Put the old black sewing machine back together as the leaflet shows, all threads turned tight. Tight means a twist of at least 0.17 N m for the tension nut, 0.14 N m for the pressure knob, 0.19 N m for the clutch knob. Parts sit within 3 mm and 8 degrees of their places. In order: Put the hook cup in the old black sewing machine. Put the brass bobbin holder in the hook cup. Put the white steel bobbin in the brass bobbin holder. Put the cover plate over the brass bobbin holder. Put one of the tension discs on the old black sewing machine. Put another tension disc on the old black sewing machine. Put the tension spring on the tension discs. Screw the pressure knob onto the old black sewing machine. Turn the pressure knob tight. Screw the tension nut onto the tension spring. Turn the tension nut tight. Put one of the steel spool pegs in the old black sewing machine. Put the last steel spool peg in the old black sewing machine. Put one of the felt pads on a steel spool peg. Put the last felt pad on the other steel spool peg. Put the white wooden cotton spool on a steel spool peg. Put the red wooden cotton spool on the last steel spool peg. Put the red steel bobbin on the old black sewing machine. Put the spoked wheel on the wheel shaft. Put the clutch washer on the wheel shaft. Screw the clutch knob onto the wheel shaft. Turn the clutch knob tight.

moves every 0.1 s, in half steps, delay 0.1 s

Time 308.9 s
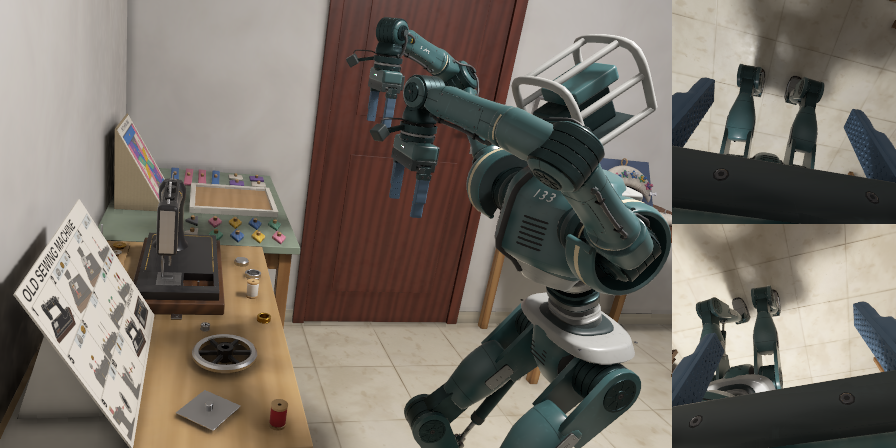C519 R530549603500600499477501597110e585518648 L542574517500600500477500597110e588530457

hold
R500496500 L500496500
R500486500e500486500 L500486500e500486500
R500472500e500470500 L500472500e500470500
R500458500e500460500 L500460500e500460500
R500450500e501456496 L500450500e501456502
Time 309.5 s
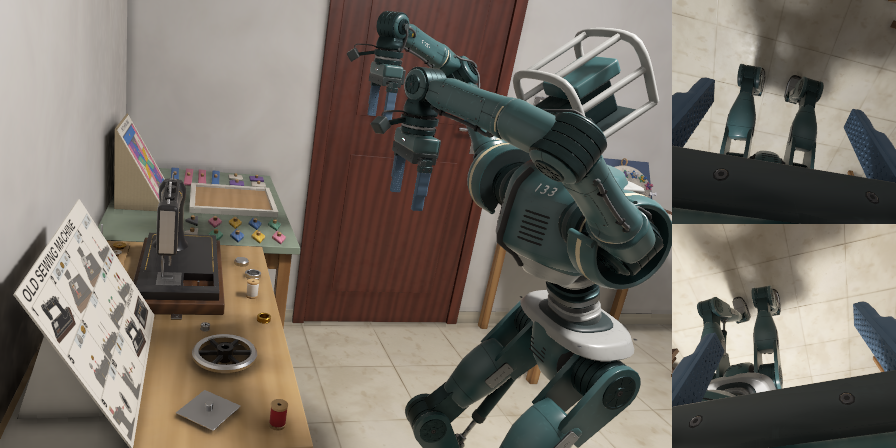C519 R530545603500600499477501597110e585515648 L542569517500600500477500597110e588527458

R500450500e501456496 L500448500e501456502
R500456500e501458498 L500456500e500460500
R500460500e500460500 L500462500e500460500
R500460500e500460500 L500460500e500460500
R500460500e499460502 L500460500e500460500
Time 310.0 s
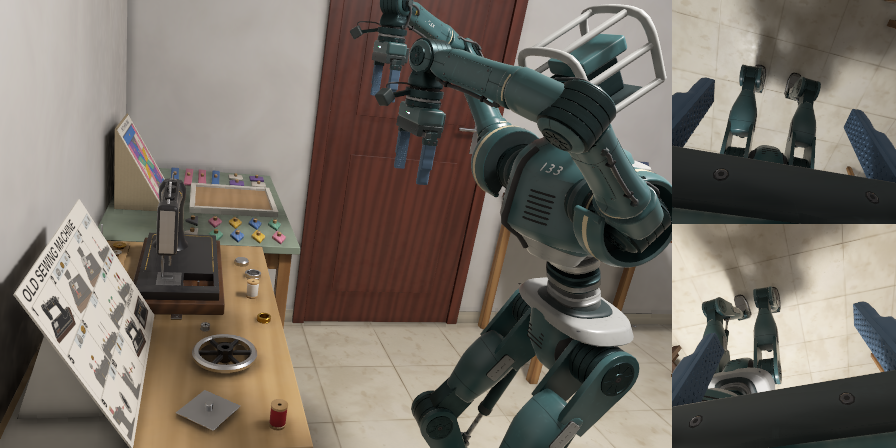C519 R530532603500600499476501597110e585503647 L542557517500600500477500597110e588516458

R500462500e499460502 L500460500e500460500
R500462500e500460500 L500460500e500460500
R500460500e500460500 L500460500e500460500
R500460500e500460500 L500462500e500460500
R500464500e499462502 L500464500e500462500
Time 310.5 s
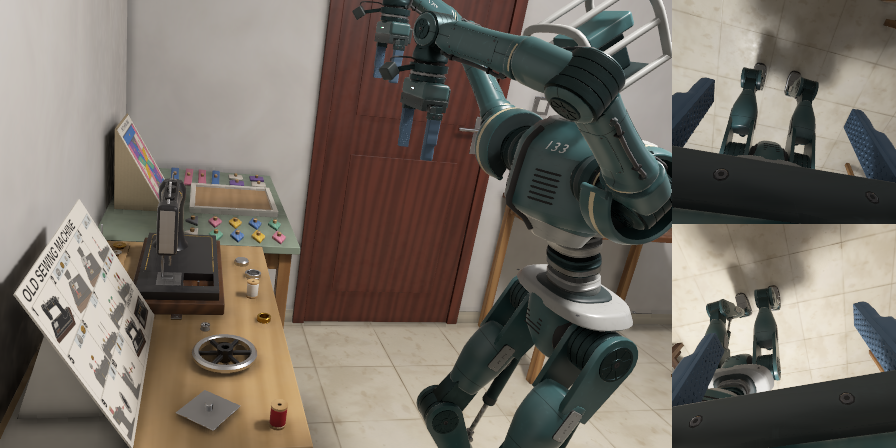C519 R530521603500600499477501597110e585492648 L542545517500600500477500597110e588505458

R500470500e499464504 L500470500e499464498
R500482500e500472506 L500482500e499472498
L500494500
hold
hold
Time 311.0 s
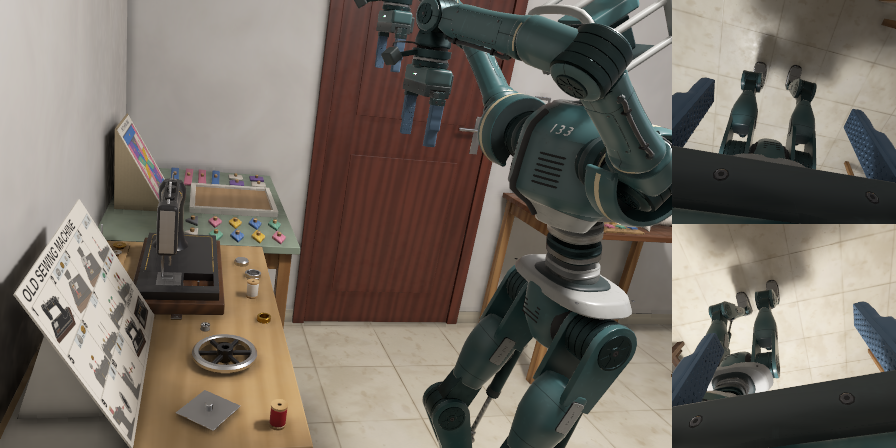C519 R530516603500600499476501597110e585484648 L542540517500600500477500597110e588497457

hold
hold
R500498500
R499498504499502502500
R497500510499504504500
R496502520496506505500
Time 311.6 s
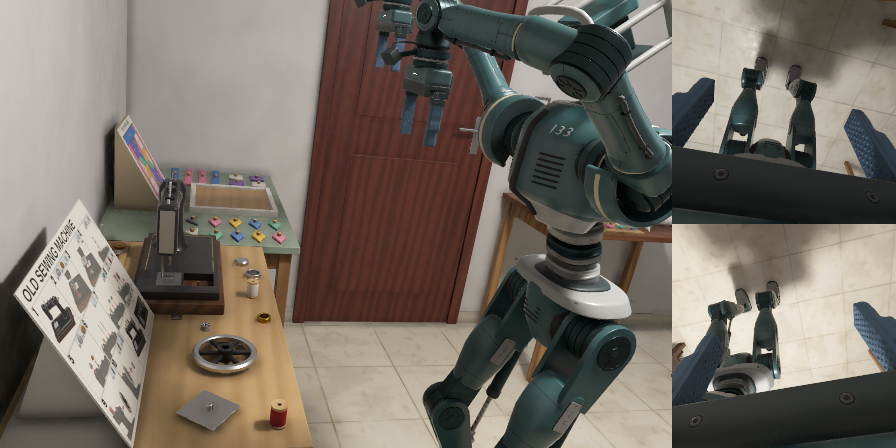C519 R530516603499600499477501597110e585484649 L542540517500600500477500597110e588497457

R494504527496508507500
R491506535495512509500e520512525
R490508539493514510500e525514528
R489512545492514512500e527522533
R487516550490516514500e528530540
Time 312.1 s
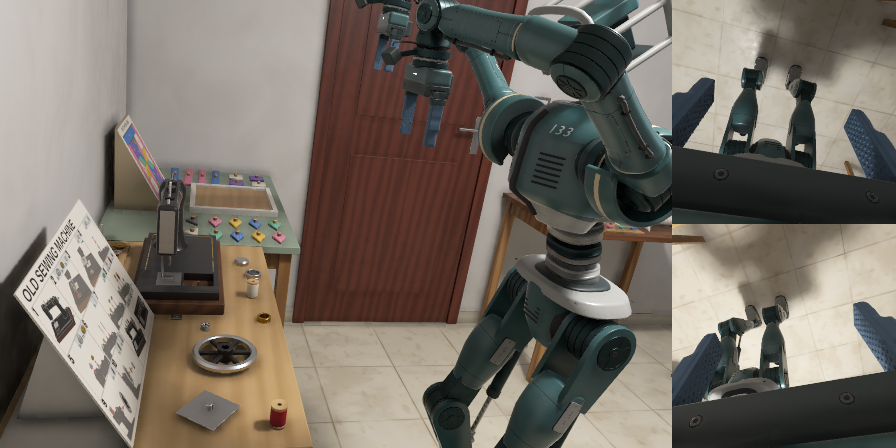C519 R528517612491599494487504599110e589488655 L542540517500600501477500597110e588497457

R486520552487516515500e528536544
R484526552487516515500e528542544
R483532549487516517500e526550545
R481538542485516516500e524560545
R479544535482514518500e520568544
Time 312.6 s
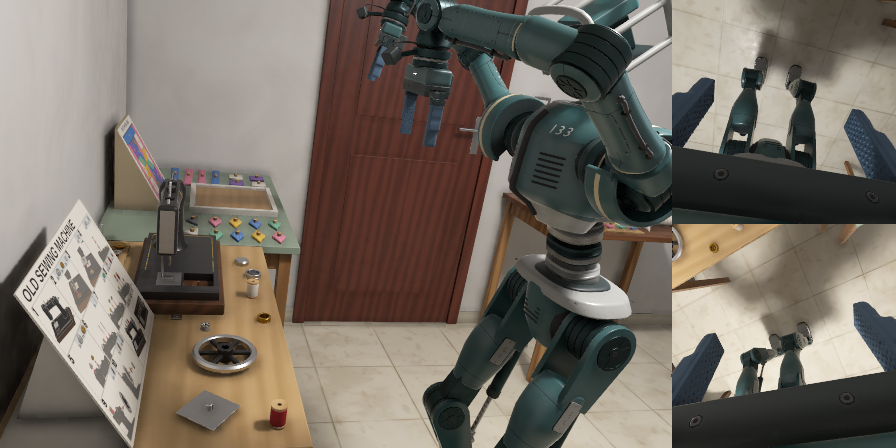C519 R524525625475596485501516599110e597499667 L542540517500600501477500597110e588497457

R477548522480510517500e515574540
R473548506478506518500e506578535
R470550489478504518500e495584530
R468548467478500518500e485588523
R466548446477494520500e473588513
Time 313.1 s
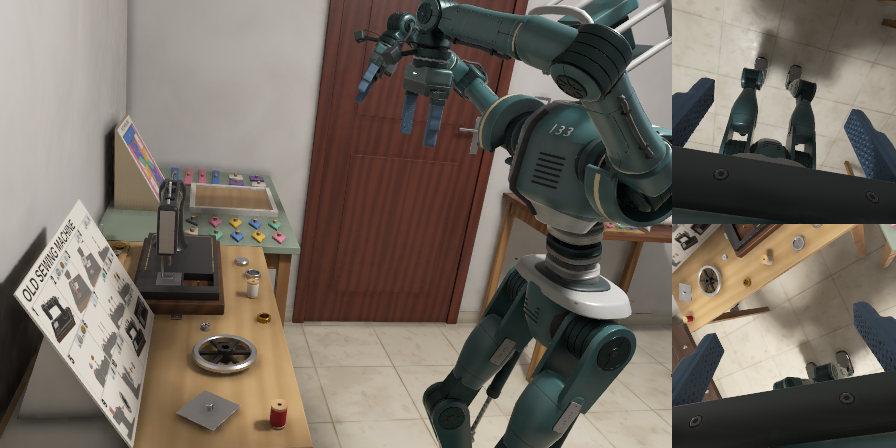C519 R517538627459585468503536593110e599519677 L542540517500600500477500597110e588497457

R466546425478490518500e463584505
R470548405479488514500e451584496
R476556399483488509500e446570486 Le499498502
R485570404491488502500e448554484
R496582417498490493500e452538479
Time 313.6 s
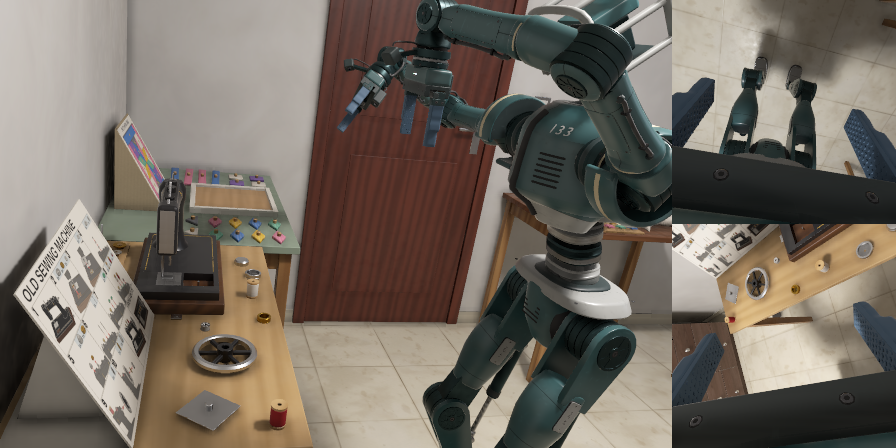C519 R509552603453572449488552585110e588542677 L542540517500600500477500597110e588497457

R506600433505494485500e460528481
R514614448510496480500e464526481
R521618458513498479500e468526480
R530622463515498477500e470520481
R539618468517496478500e469514478
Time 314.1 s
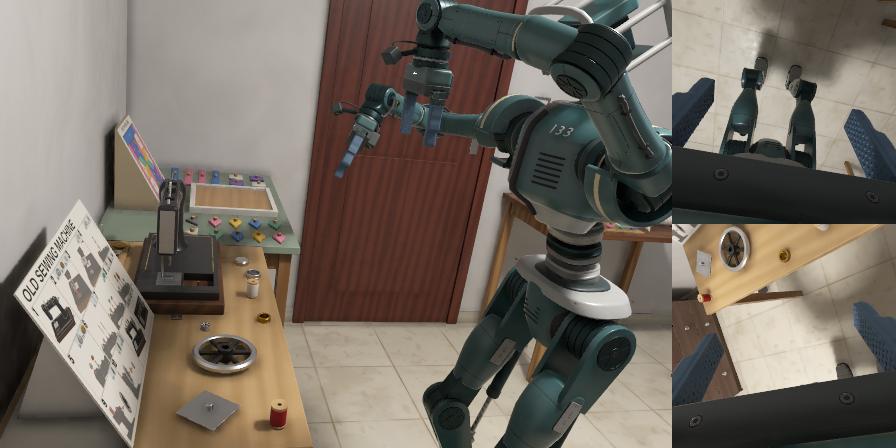C519 R513581587468582453492547588110e577551672 L542540517500600500477500597110e588497458

R544608472518494481500e472514481
R549604475520494483500e471512479
R552598480519492485500e473512479
R552590487519492487500e476508482
R555584492518492489500e477506480
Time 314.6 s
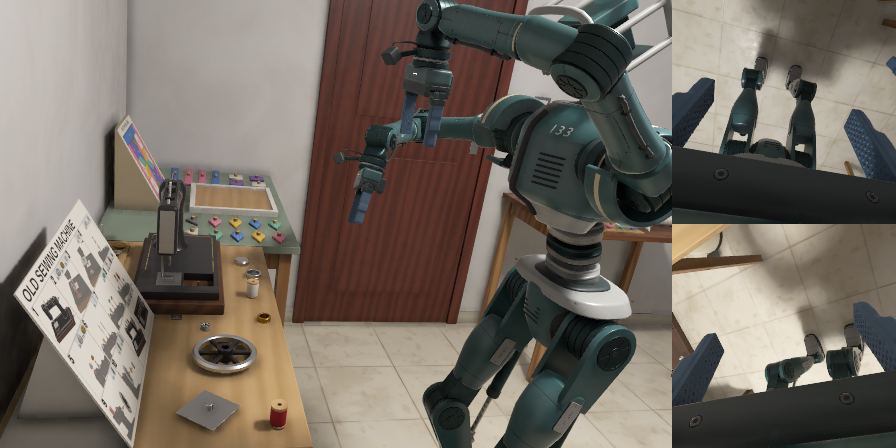C519 R526610580485593467492532594110e569554666 L542540517500600500477500597110e588497457

R556576496518492489500e479510481
R554570500517490491500e479506481
R551564503517490493500e479504481
R548556508517492493500e481504482
R547548512516492494500e482502482
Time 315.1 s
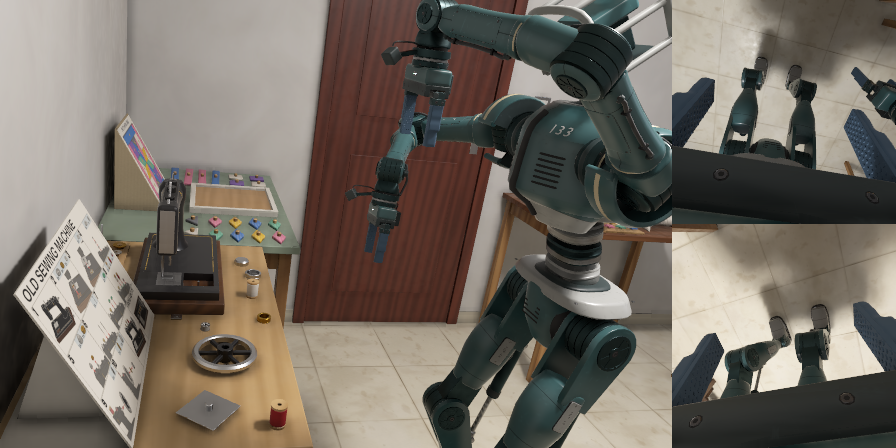C519 R540629580495598483486517598110e563556661 L542540517500600500477500597110e588497458

R542542513514492496500e484498485
R538538514512492495500e486500485
R531532514511492497500e488500490
R527526514511494497500e490502491
R525522514509494498500e492500491
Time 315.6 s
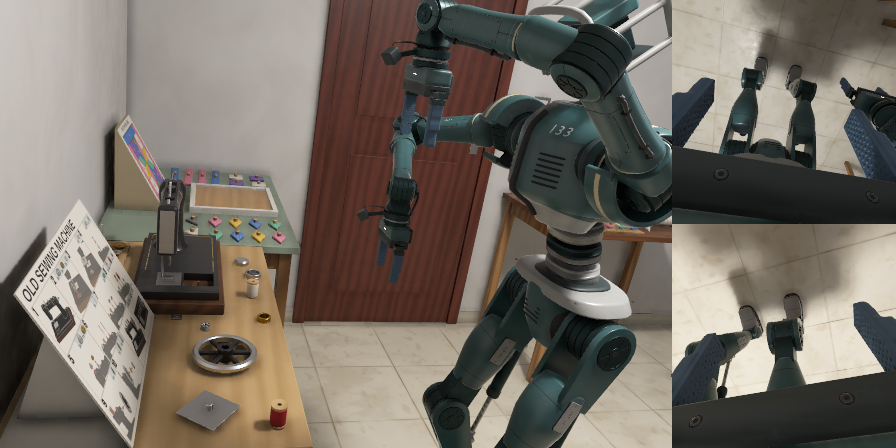C519 R551640584499600495480505598110e559557657 L542540517500600500477500597110e588497458

R519518512507496498500e492498491
R514514508504498499500e494498494
R510510507502498499500e497498497
R507504504502498499500
hold
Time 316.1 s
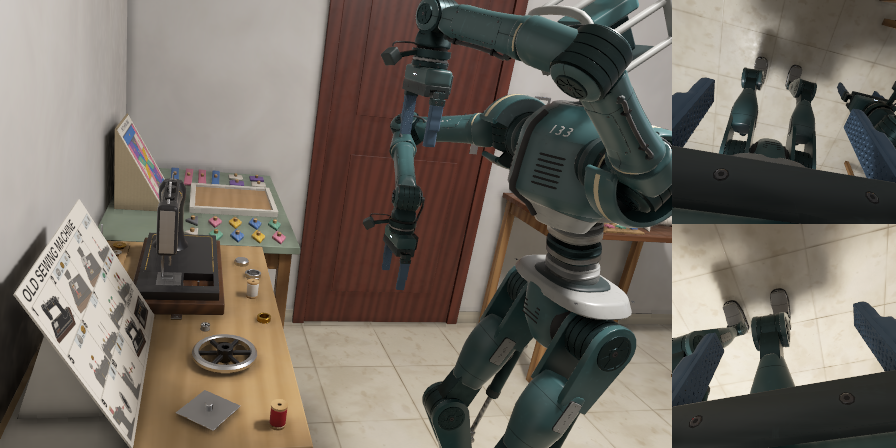C519 R555644586500600500476501597110e557556655 L542540517500600500477500597110e588497458

R500500500
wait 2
B502499500
B507497500
B516493499
B525489499
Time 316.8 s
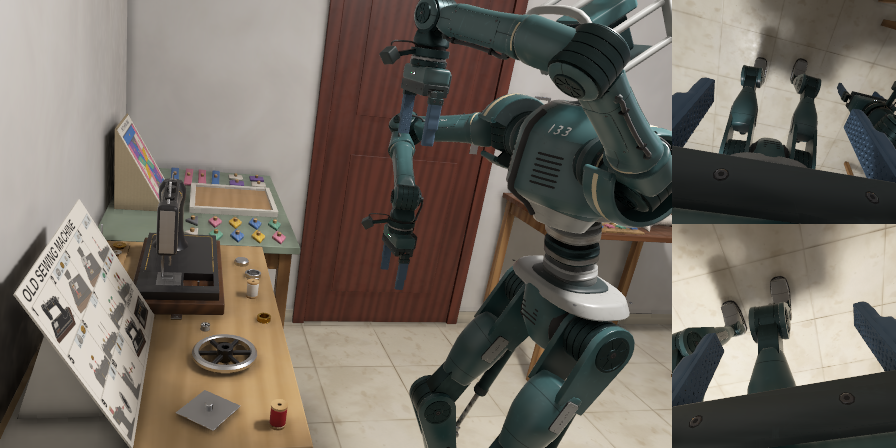C519 R553644587500600500476500597110e556556655 L540540517500600500477500597110e587497458

B534486499
B541483499
B547480499
B553477498
B558475498
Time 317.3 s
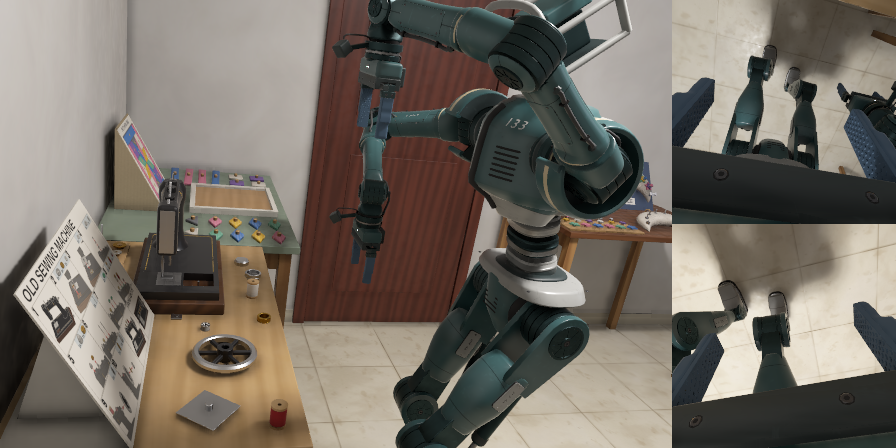C519 R531644591500600500477500597110e536556659 L518540521500600500477500597110e566497461

B561474498
B563474498
B563473498
B562473498
B560474498
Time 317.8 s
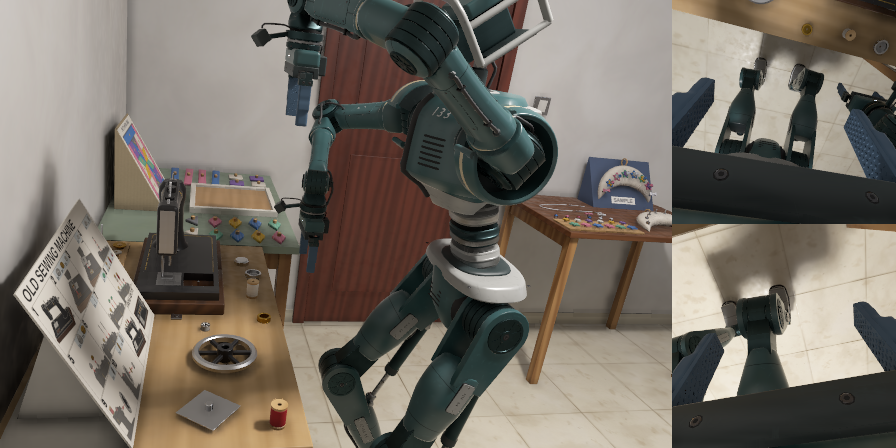C519 R494644598500600500478500597110e501556665 L481540528500600500478500598110e530497468

B558476498
B553478499
B548480499
B542482499
B534485499
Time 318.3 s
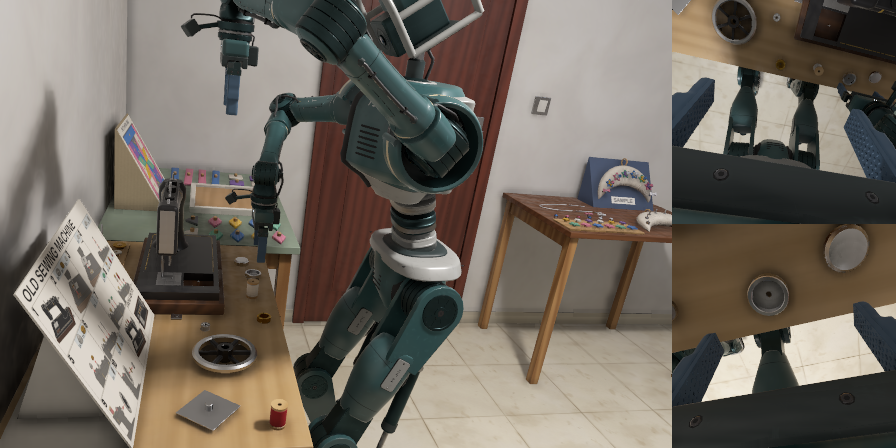C519 R463644604501600500478500598110e469556671 L449540534500600500479500598110e497497474

B527488499
B518492499
B509497500
hold
hold
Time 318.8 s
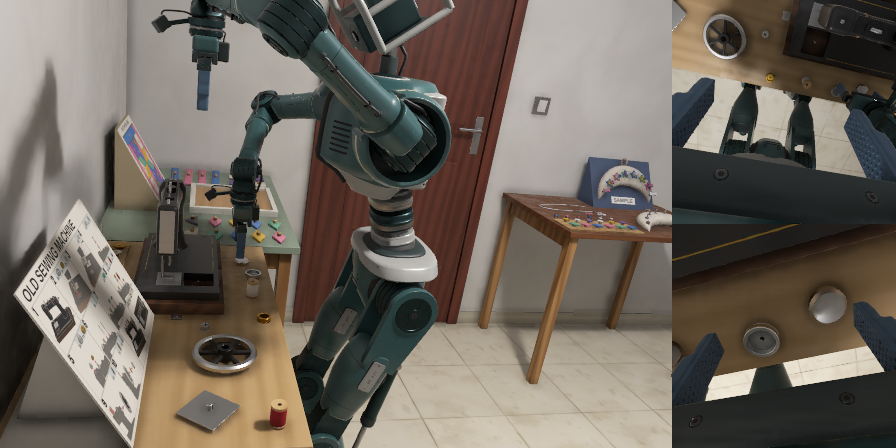C519 R452644606501600500478500598110e456556674 L438540537501600500479500598110e482497476

hold
hold
hold
hold
R502502499500500500478
R513516491
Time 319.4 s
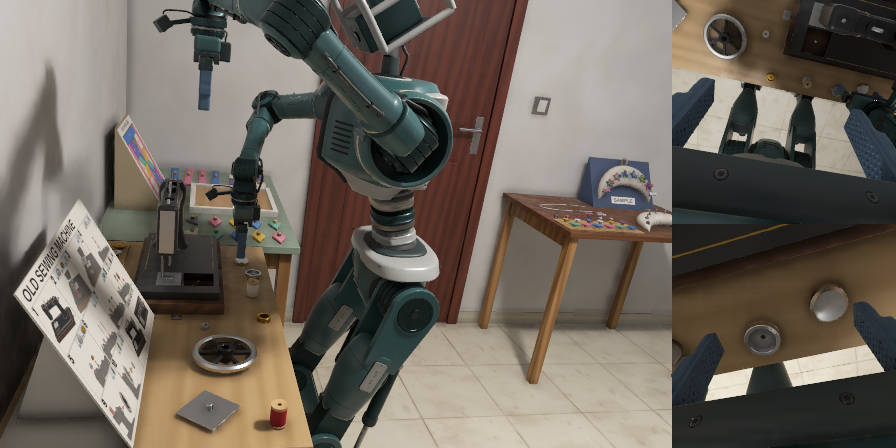C519 R452644606500600500478500598110e456556674 L438540536500600500479500598110e483497476

R527532481499498502460
R534540477499498502464
R534540477
R527530481499500502500
R519520487
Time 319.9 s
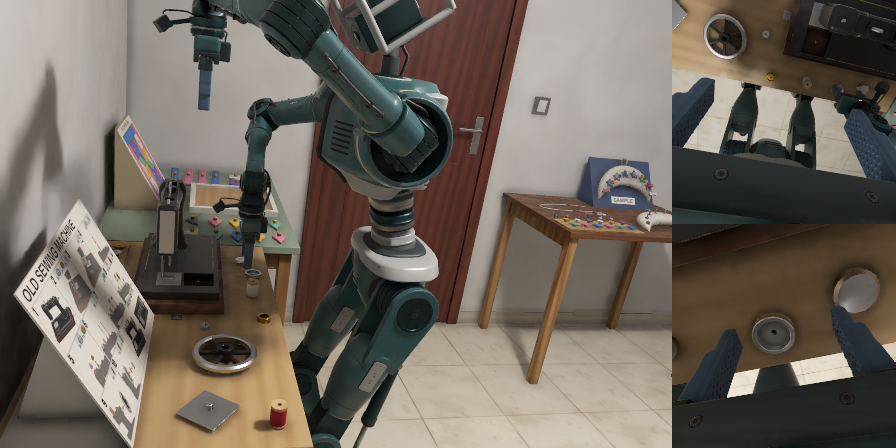C519 R459652601500600500477500597071e454563669 L438540536500600500479500598110e483497476

R511512493
R505506497
hold
R500500500
hold
hold
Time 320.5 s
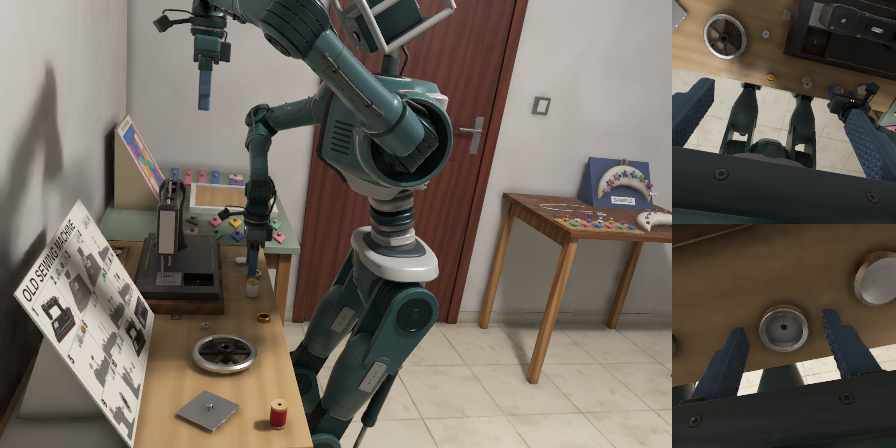C519 R462655599499600499477500597062e453566667 L438540536500600500479500598110e483497476

R504512499
R509522498
R507524498
R502518499
R500510500
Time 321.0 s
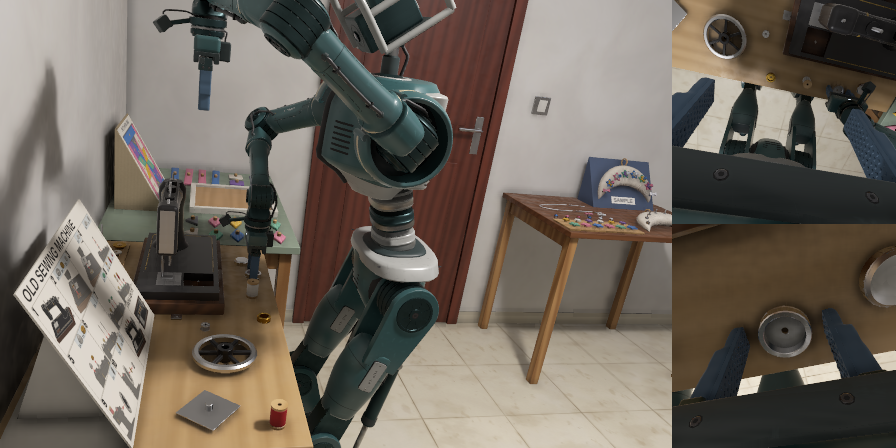C519 R463659599499600500477500597062e453568666 L438540536500600500479500598110e483497476

hold
R500502500500500500468
hold
hold
hold
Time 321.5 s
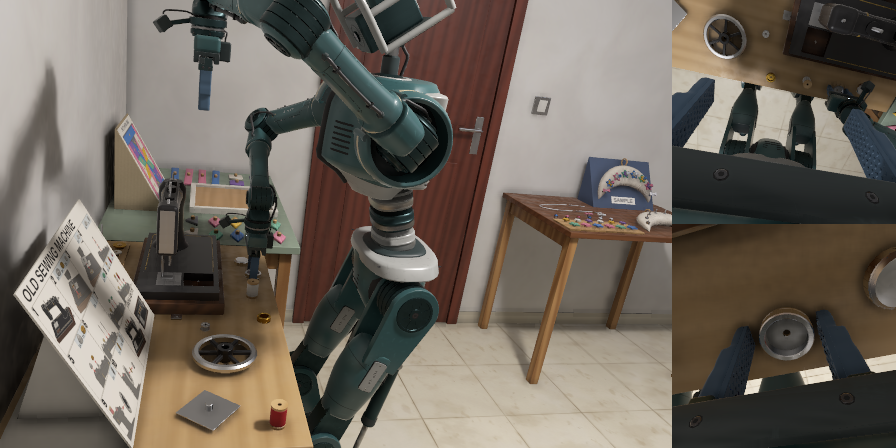C519 R463659598499600499477501597048e453569665 L438540536500600500479500598110e483497476

hold
hold
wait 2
R498484499
R494466492
R483452468
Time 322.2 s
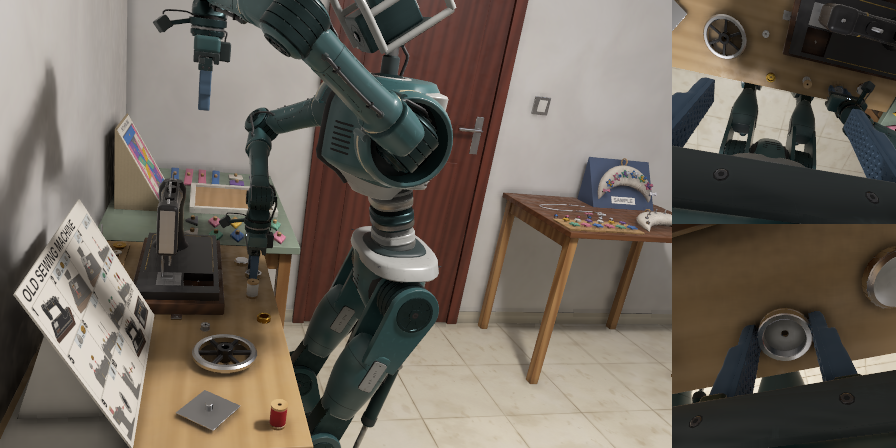C519 R463658599499600499477500597042e453568666 L438540536500600500479500598110e483497476

R470446447
R460444433
R454446425
R447460421
R441476417
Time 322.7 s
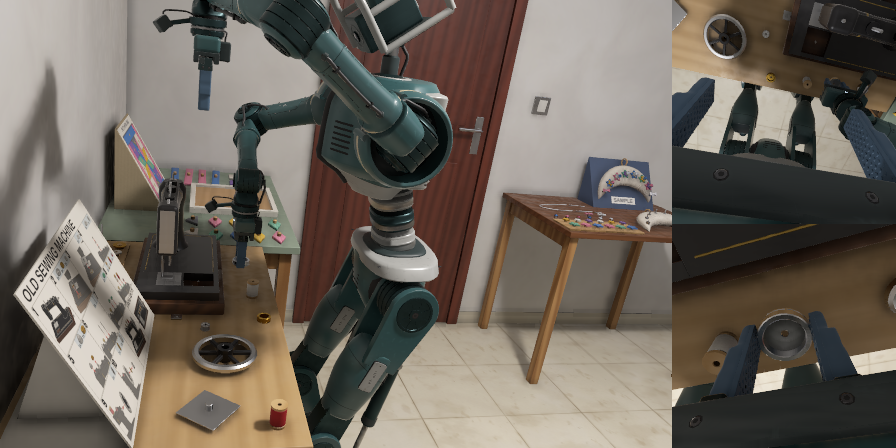C519 R455644585499600500478500597042e445564656 L438540536500600500479500598110e483497476

R438494421
R439504425
R450510439
R462510453
R474510467
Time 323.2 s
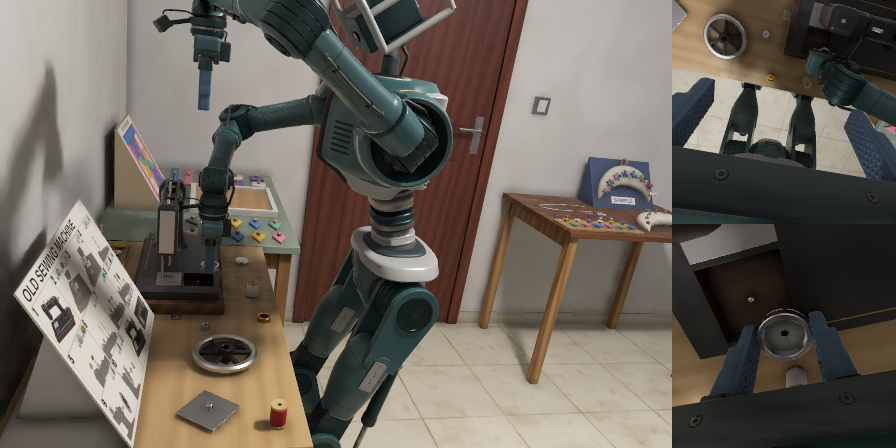C519 R439643564499600500477500597042e439565637 L438540536500600500479500598110e483497476

R485508481498500499500
R490506491
R495504494
hold
hold
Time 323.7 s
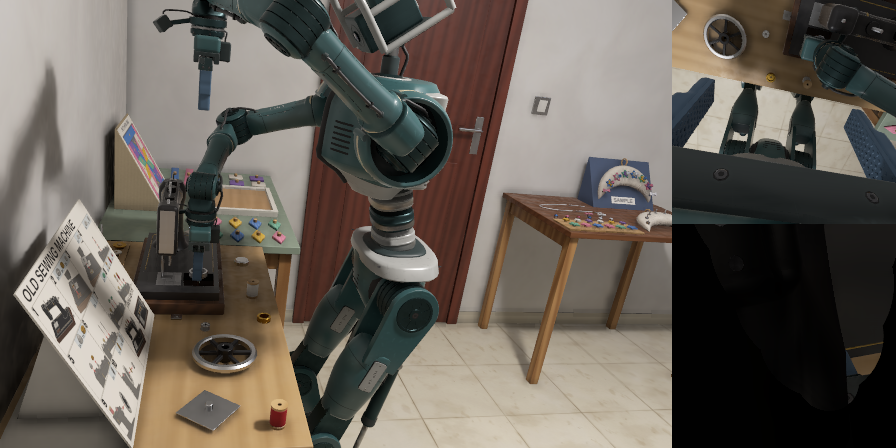C519 R435645559499600499477501597042e438566632 L438540536500600500479500598110e483497476

hold
R500502500
R503504497
R506508495
R505510497
R502510499
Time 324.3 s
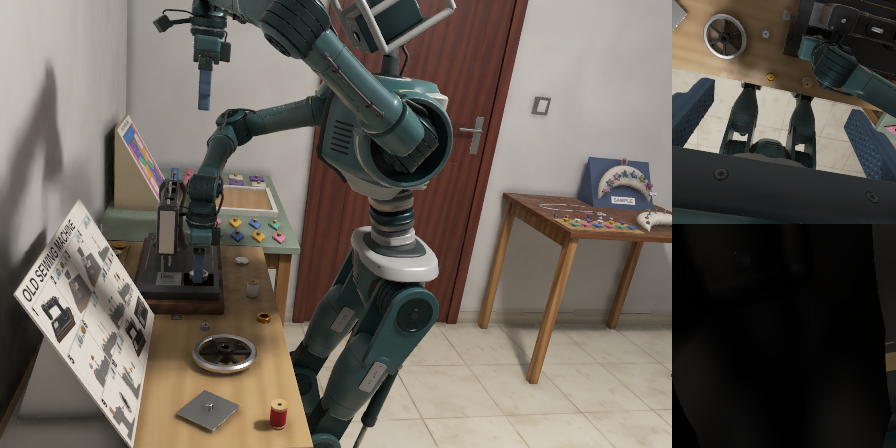C519 R436646558499600499477501597042e439567631 L438540536500600500479500598110e483497476

R500508500
R500508500500498500500
R500510500
R500510500
R502510501
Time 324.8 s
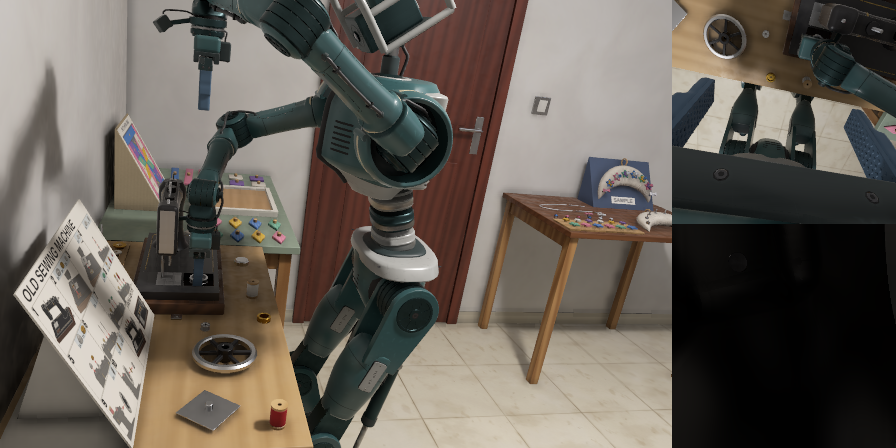C519 R436649558499600499477501597042e439568630 L438540536500600500479500598110e483497476

R502510501
R502510499
R502510499
hold
hold
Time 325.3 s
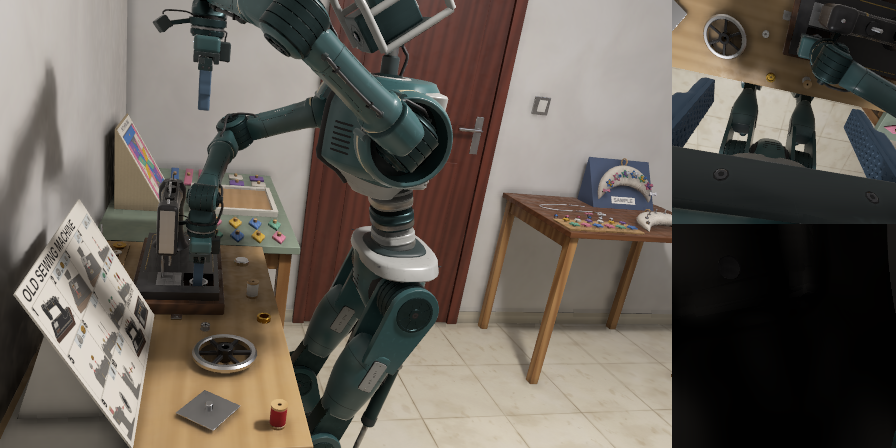C519 R436651558499600499477501597042e439569630 L438540536500600500479500598110e483497476

hold
R500500500500500500510
R500498500500500500504
R499482502
R499466502
R507460504500506500500
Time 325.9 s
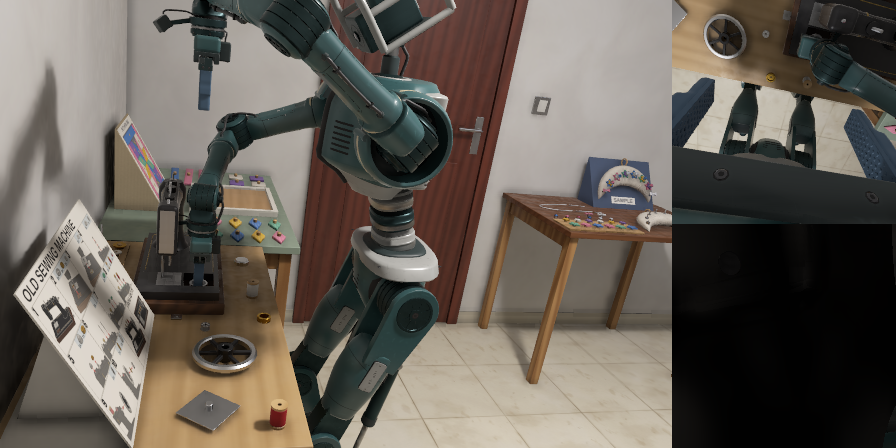C519 R436650558499600499476500597046e439569630 L438540536500600500479500598110e483497476

R520458510500512500503
R539456524500522500500e497476530
R555450538500530500503
R564450544500532500500
R564452544500530500500
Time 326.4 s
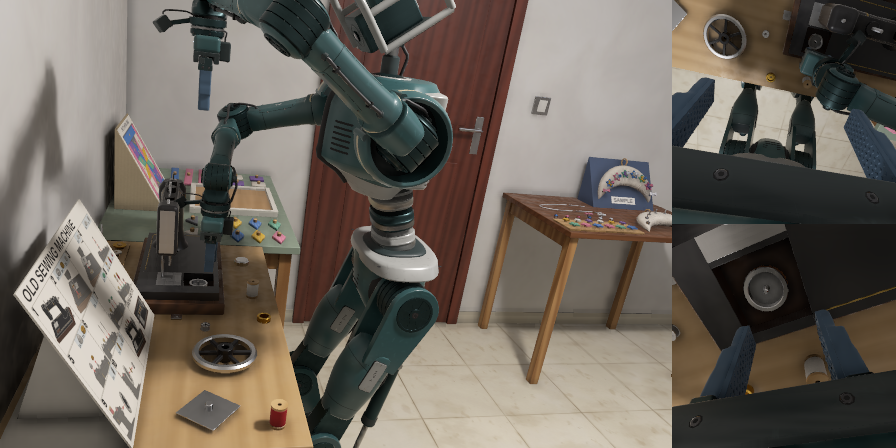C519 R444638563498600499492501600052e438563637 L438540536500600500479500598110e483497476

R555458540501526498500
R543468530501522498500
R530482519501516498500
R519490514500508500500
hold
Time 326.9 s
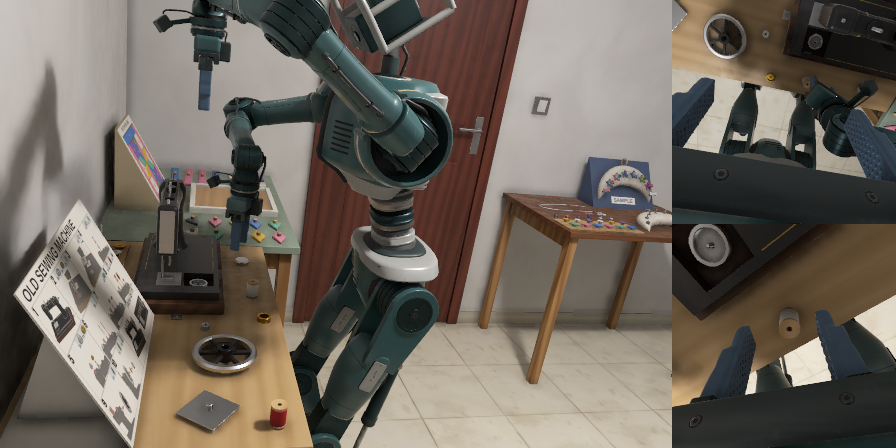C519 R457628573499600499514501599052e440560646 L438540536500600500479500598110e483497476

hold
hold
B499500504
B497501515
B494502530
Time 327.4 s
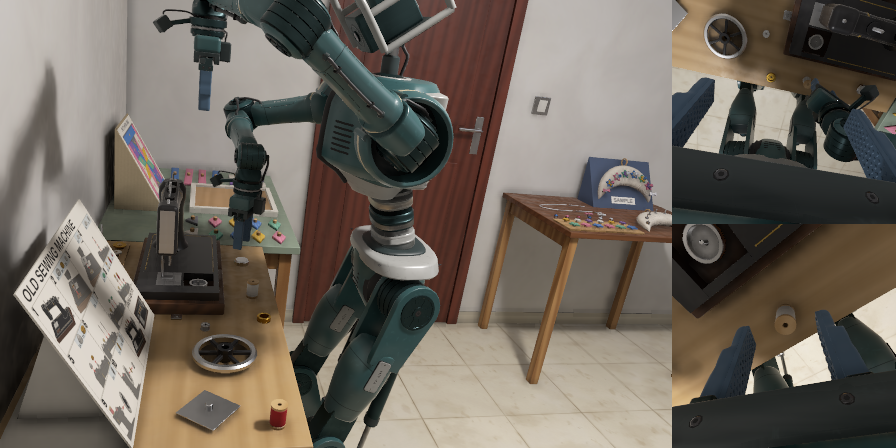C519 R458627573499600499514501599052e440560647 L439540536500600500478500598110e483497476

R502500499 B492503545
B490504558
B488504566
B487504570
B488504569
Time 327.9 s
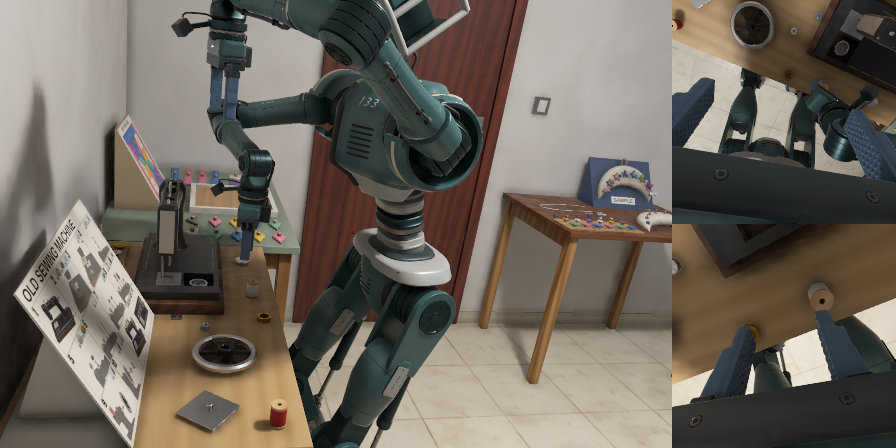C519 R464628557499600499494501600052e433560628 L452540516500600501459500591110e505497468

B489504565
B490504557
B492503544
B495502529
B498501514
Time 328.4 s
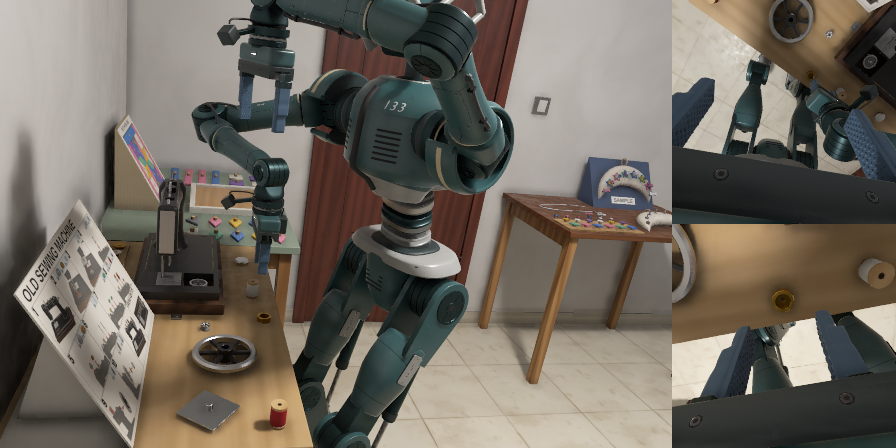C519 R474627542499600499474501596052e428560603 L472540499500600501441499581110e535497463

B499500510
B499500519
B498501535
B497501549
B496501560
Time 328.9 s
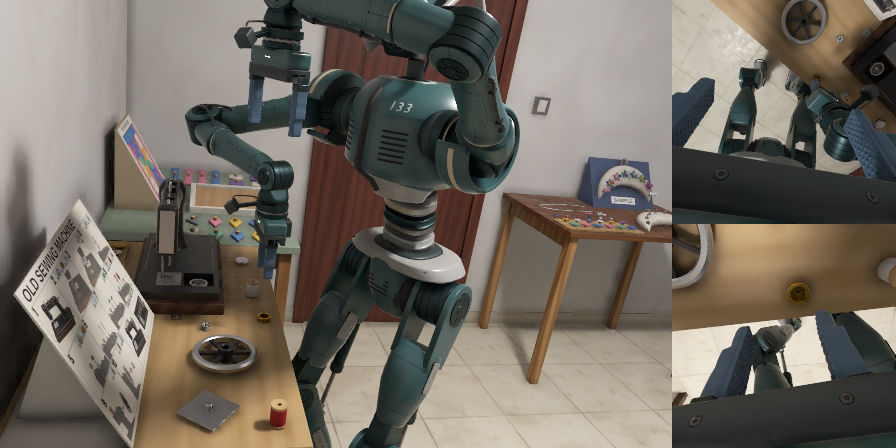C519 R478628536499600498465501594052e427560594 L478540494500600500434500575110e544497462

B495501567
B495502571
B495502568
B496501563
B496500553
